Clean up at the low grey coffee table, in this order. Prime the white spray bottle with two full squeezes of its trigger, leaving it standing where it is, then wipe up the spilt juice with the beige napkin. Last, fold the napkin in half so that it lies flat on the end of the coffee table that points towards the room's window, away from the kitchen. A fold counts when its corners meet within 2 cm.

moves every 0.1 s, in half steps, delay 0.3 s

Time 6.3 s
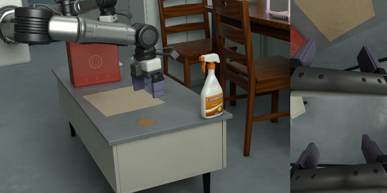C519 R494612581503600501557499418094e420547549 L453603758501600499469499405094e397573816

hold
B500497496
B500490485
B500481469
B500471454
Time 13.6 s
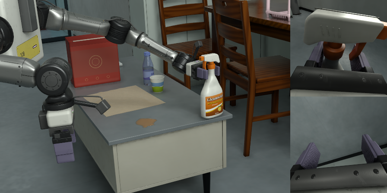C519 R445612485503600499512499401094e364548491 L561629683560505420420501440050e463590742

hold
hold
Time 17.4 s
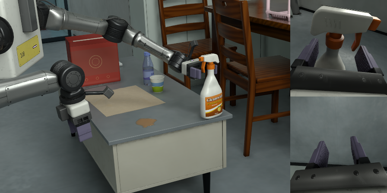C519 R445626543508599514552507415042e373586493 L554629691560506420420500440082e457589752

R500526605508478496500 L435536568529500522460e462450557
R499526607507476495500 L432538568530500523464e462446551
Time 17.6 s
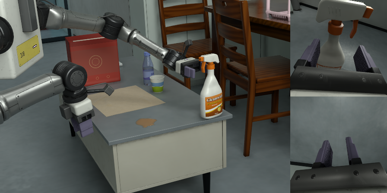C519 R445629555509598517560508420024e378596497 L547631698560514421420500440067e453584759

R499528609507476495500 L432538568530500523500e467442542
R499526612507476495500 L436542566530500523500
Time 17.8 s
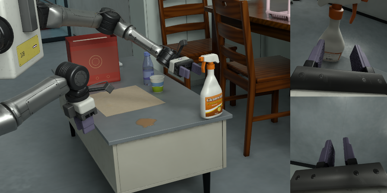C519 R445632566508598520566510425022e384605502 L540635705558526423420500439049e449579766

R501526611505478497500 L443544564530500523500
R501526611507478495500 L453550555532500524500
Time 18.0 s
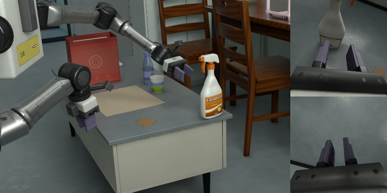C519 R445634577508597523572510432022e390613508 L533639712556539427421500439031e445574770

R499526609508476496500 L463558547532500524500e510472495
R499526609508476496500 L469562542530500523500e515484489
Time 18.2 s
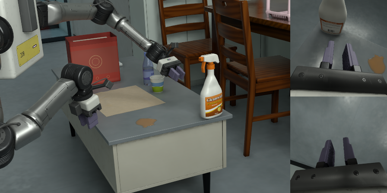C519 R445637589508596526578510438022e396620515 L527644719552551432421500439022e443569773

R500526608507476495500 L469564542530500523500e524484481
R499526609507478495500 L471560544530500523500e529482475
